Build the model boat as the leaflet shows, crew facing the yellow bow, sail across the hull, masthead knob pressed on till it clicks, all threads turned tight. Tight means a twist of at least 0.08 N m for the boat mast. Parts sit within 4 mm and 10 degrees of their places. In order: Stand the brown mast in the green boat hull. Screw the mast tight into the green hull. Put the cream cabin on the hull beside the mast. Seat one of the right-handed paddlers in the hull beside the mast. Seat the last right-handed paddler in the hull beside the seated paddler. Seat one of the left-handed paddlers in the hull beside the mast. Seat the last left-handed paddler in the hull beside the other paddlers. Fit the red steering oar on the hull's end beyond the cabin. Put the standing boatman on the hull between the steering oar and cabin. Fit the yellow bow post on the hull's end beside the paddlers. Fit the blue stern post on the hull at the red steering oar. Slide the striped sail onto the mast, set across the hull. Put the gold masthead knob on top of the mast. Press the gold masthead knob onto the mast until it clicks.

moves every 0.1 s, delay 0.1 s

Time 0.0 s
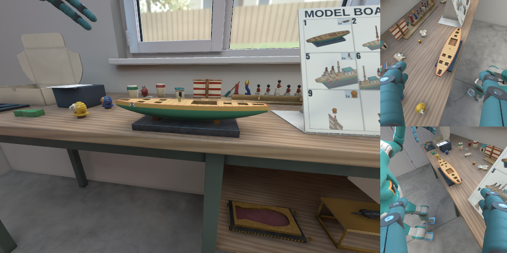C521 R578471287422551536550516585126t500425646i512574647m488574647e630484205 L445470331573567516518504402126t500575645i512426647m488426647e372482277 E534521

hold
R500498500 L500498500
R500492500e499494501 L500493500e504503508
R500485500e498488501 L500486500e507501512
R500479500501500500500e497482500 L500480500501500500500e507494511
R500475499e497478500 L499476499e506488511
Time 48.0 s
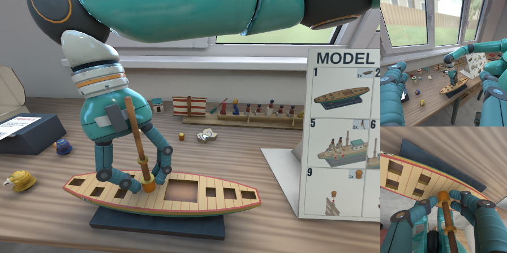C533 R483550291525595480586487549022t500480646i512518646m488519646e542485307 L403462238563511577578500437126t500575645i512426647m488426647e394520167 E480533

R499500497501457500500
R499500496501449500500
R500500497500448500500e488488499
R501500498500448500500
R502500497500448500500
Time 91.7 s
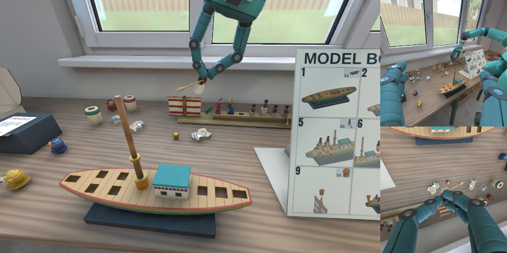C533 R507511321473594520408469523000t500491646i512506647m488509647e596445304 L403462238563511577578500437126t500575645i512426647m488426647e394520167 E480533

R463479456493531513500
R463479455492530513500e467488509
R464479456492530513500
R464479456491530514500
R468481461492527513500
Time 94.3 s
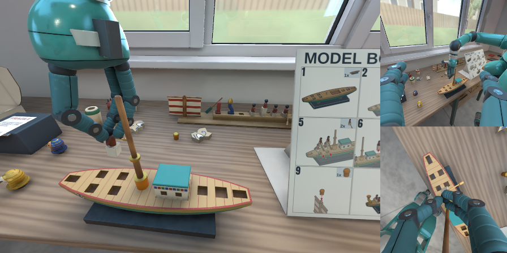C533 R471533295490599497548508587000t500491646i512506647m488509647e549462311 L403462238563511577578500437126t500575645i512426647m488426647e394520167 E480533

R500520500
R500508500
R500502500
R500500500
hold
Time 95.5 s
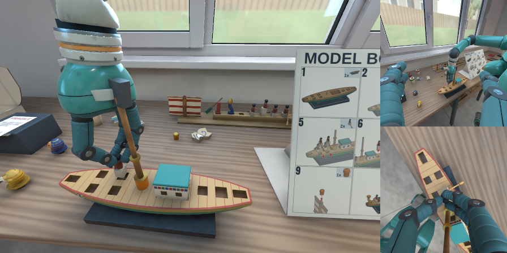C533 R471542295490599497548508588000t500491646i512506647m488509647e548466311 L403462238563511577578500437126t500575645i512426647m488426647e394520167 E480533

R502505499
R498504500499500496500
R495503501499500492500
R495501500500500493500
hold
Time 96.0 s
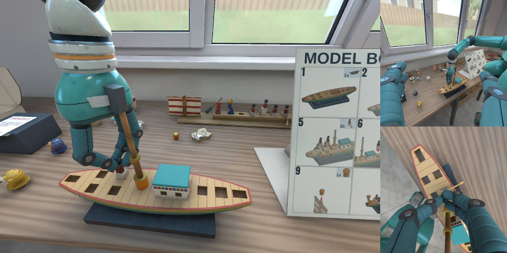C533 R470544295498600496548505588000t500491646i512506647m488509647e542467310 L403462238563511577578500437126t500575645i512426647m488426647e394520167 E480533

hold
hold
R499502500500500499500
R498503500499500498500
R498503500499500498500
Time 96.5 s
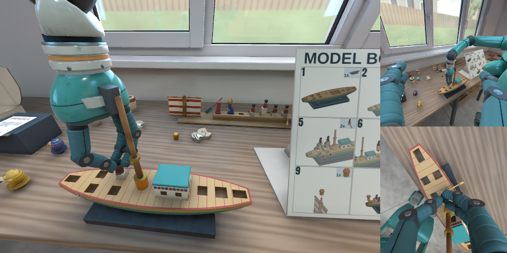C533 R470545295500600496548504587000t500491646i512506647m488509647e541467309 L403462238563511577578500437126t500575645i512426647m488426647e394520167 E480533

R499502500500500498500
R500502500
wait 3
Rt500501499i500500499m500499499
Rt500496500i500506500m500504500
Rt500490500i500512500m500509500
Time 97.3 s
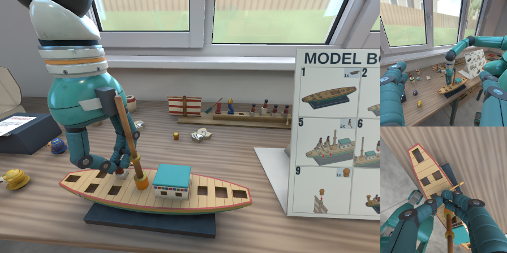C533 R469545295501600496548503587000t500491646i512506646m488509647e540468309 L403462238563511577578500437126t500575645i512426647m488426647e394520167 E480533

Rt500489500i500514500m500511500
Ri500513501m500509500
Ri500506500m500505500
hold
Rt500499500
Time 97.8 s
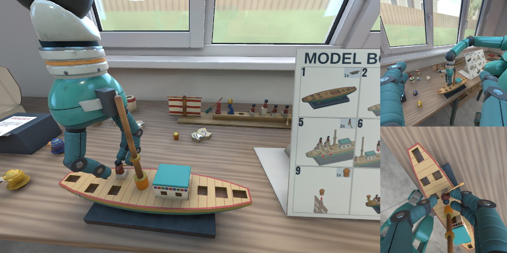C533 R469545295501600496548503587024t500479646i512520646m488520647e540468309 L403462238563511577578500437126t500575645i512426647m488426647e394520167 E480533

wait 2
R500493501
R500480500
R500463500
R500448500e503468501
R500439500e503463499
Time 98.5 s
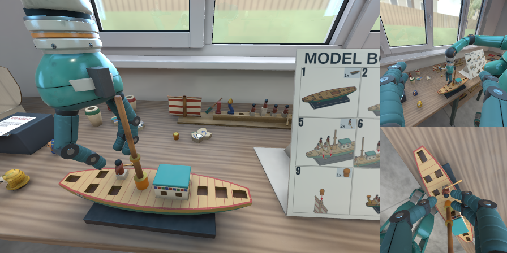C533 R469534296501600496549503587024t500479646i512520646m488521647e541459309 L403462238563511577578500437126t500575645i512426647m488426647e394520167 E480533

R500437500e503465497
R501438500e503467496
R503438501500499499500e503467495
R512444504501493499500e511471496
R528454511504484500500e526476499
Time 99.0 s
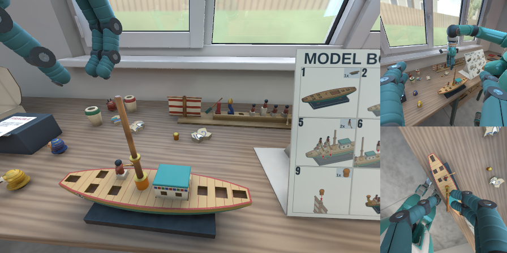C533 R470500296502600496547503588024t500479646i512520646m488521647e544441307 L403462238563511577578500437126t500575645i512426647m488426647e394520167 E480533

R543472518506476499500e540486503
R552491522507471498500e548496504
R556503524508469497500
R557506524508469496500
R557507524508469494500
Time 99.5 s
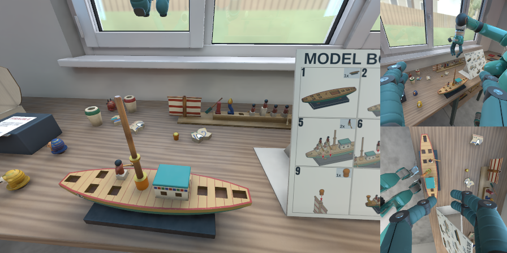C533 R496491307503599510499490599025t500479646i512520646m488521647e571439308 L403462238563511577578500437126t500575645i512426647m488426647e394520167 E480533

R557507523508469493500
R557507524508468492500
R557506524507469492500e555500479
R557506524507469491500
R557506523507469489500
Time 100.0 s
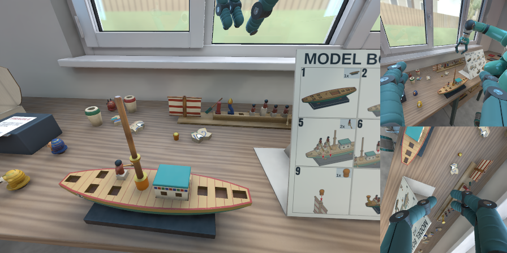C533 R528494320505596527443481580025t500479646i512520646m488521647e602440299 L403462238563511577578500437126t500575645i512426647m488426647e394520167 E480533

R556507523507470488500
R556507524507470487500
R557507524507470486500
R557506524507471486500
R556507524507471485500
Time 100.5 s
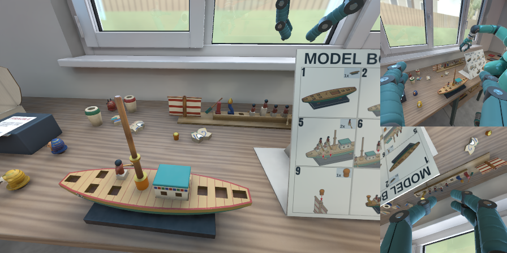C533 R559498334507590542406492534025t500479646i512520646m488521647e625441279 L403462238563511577578500437126t500575645i512426647m488426647e394520167 E480533

R554509525506471484500
R548513526502472484500
R538520527497471485500
R525527528492471488500
R514534527487472490500
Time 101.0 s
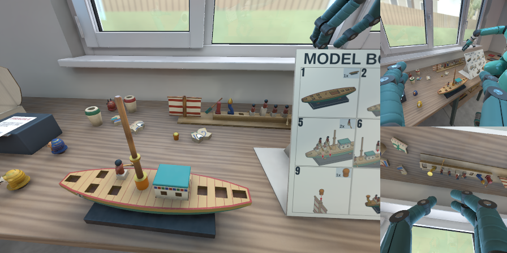C533 R584506348506588547404517480025t500479646i512520646m488521647e632441269 L403462238563511577578500437126t500575645i512426647m488426647e394520167 E480533

R507537527485472493500
R504539528484471495500e480517536
R503538528485471496500
R504537528485471497500
R505541525486473499500
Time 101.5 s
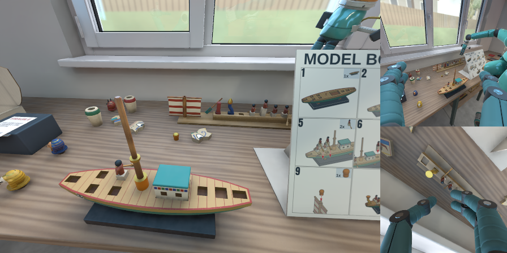C533 R588527362497598520430512430025t500479646i512520646m488521647e620452288 L403462238563511577578500437126t500575645i512426647m488426647e394520167 E480533

R504543522490477501500
R503537515494484501500
R502525506
R501513501500498500500
R501505500
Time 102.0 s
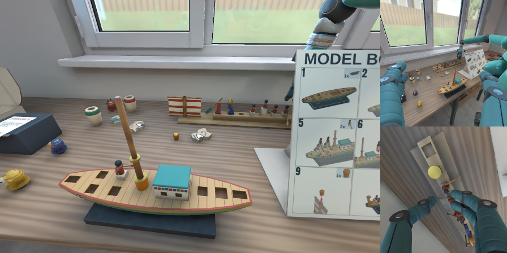C533 R589545369492600504454500411025t500479646i512520646m488521647e610465298 L403462238563511577578500437126t500575645i512426647m488426647e394520167 E480533

hold
hold
hold
R500507499500500499500t500502500i500499500m500498500
R499514499500500498500
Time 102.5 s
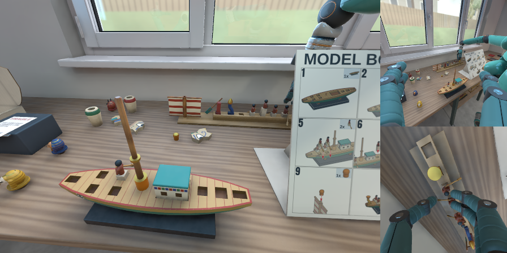C533 R589547370492600504454500411024t500479646i512520646m488520647e609466298 L403462238563511577578500437126t500575645i512426647m488426647e394520167 E480533

R499516499t500501500e495504504
R500512500t500502500i500499500m500498500e497503503
R500506500i500497500m500498500
Ri500499500
Ri500498500
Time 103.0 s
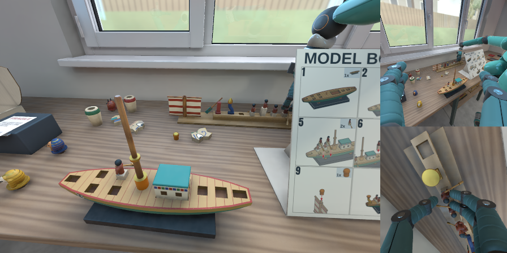C533 R588552369494600504454501411019t500482645i512518646m488517647e608467299 L403462238563511577578500437126t500575645i512426647m488426647e394520167 E480533

hold
Rt500504500i500496500m500495500
Rt500505500i500496500
Rt500505500i500496500m500495500
Rt500505500i500495500m500494500
Rt500505500m500494500
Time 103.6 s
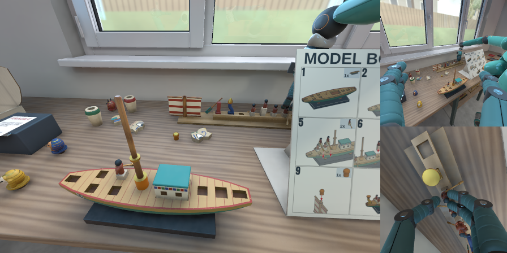C533 R589552369494600504454501411009t500487645i512514646m488512647e608467299 L403462238563511577578500437126t500575645i512426647m488426647e394520167 E480533

Rt500505500i500495500m500494500
Rt500505500i500495500m500494500
Rt500500499i500495500
Rt500499500i500494500
Rt500503499i500499499m500497498
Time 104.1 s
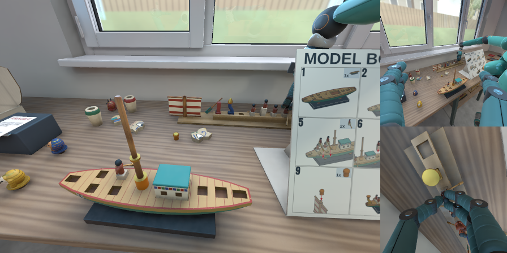C533 R589552369494600504454501411000t500490646i512508647m488506648e608467299 L403462238563511577578500437126t500575645i512426647m488426647e394520167 E480533

Ri500500499
hold
hold
R500498500
R500496500
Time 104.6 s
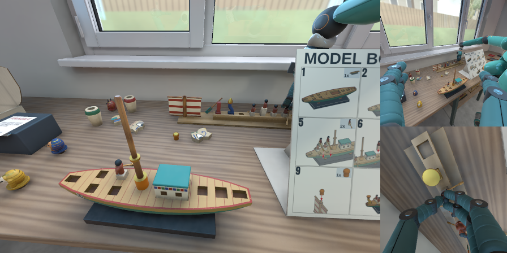C533 R589552369494600504454501411000t500491646i512509647m488506647e608467299 L403462238563511577578500437126t500575645i512426647m488426647e394520167 E480533

R500487500
R500477500
R500459500
R500445500499500500500
R499437499499501500500e504470494
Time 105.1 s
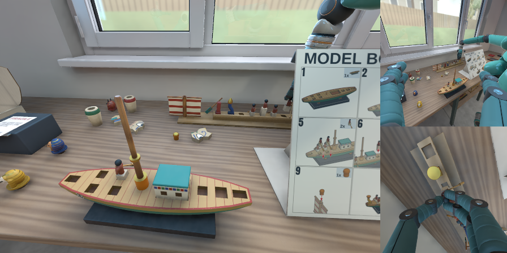C533 R589538369494600504454501411000t500491646i512509647m488506647e611459297 L403462238563511577578500437126t500575645i512426647m488426647e394520167 E480533

R496439496500503500500
R484446487500509502500
R472456477500516504500
R462471468500522506500
R455484463499526507500
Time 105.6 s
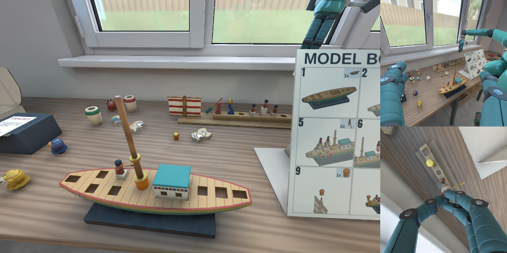C533 R580509362491599506439500421000t500491646i512509647m488506647e617446290 L403462238563511577578500437126t500575645i512426647m488426647e394520167 E480533

R451493461499528508500
R451494461499529508500
R452494461498529508500e503491494
R451494461497528509500e499491498
R451495460496528510500
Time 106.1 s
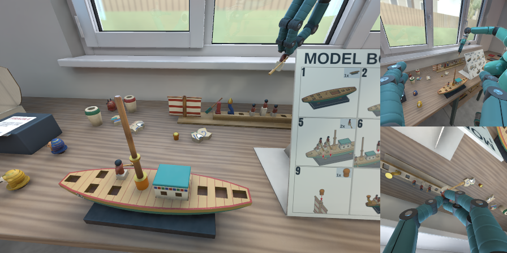C533 R553504341482598513408488462000t500491646i512509647m488506647e620442286 L403462238563511577578500437126t500575645i512426647m488426647e394520167 E480533

R451494460496528510500
R451494461495528510500
R451494461495528511500
R451494461495528511500
R452494461494528511500e473493519
